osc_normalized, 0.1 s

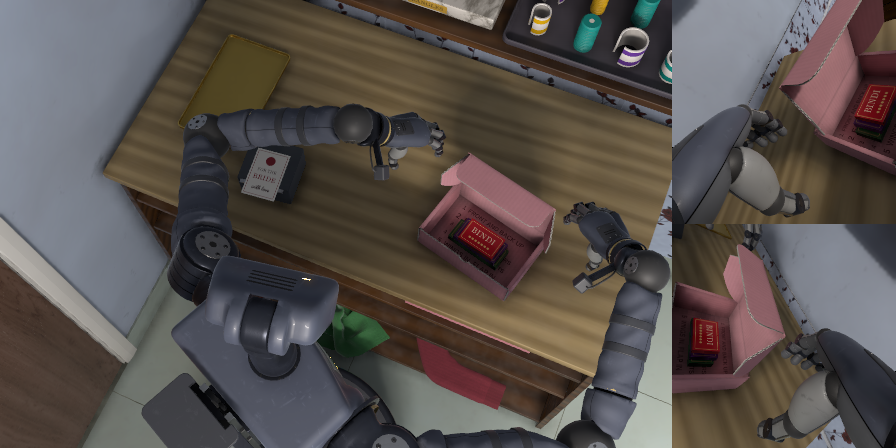R 645 -166 216, 6 14 -99, 40 90 16, 81, tips 15 -1 124, 21 95 125, 4 95 125, -13 95 121, -28 95 107. L 552 187 195, 9 -5 -99, -90 42 -11, 75, tips 15 -2 124, 21 -92 126, 4 -92 126, -13 -92 121, -28 -93 108. Base. Camera -53 -334 1749, 23 31 -92, 74 -67 -4

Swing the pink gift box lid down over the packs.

[0.056, 0.038, 0.023, 0.001, 0.001, 0.061, -0.84, 0.003, -0.008, 0.000, 0.000, 0.008, 0.000, 0.000, 0.010, 0.000, 0.000, 0.009, 0.000, 0.000, 0.006, -0.003, 0.079, -0.015, 0.040, -0.013, -0.015, -0.141, -0.72, 0.000, 0.009, 0.000, 0.000, -0.009, 0.000, 0.000, -0.010, 0.000, 0.000, -0.008, 0.000, 0.001, -0.011, -0.006, 0.000, 0.000, 0.000]
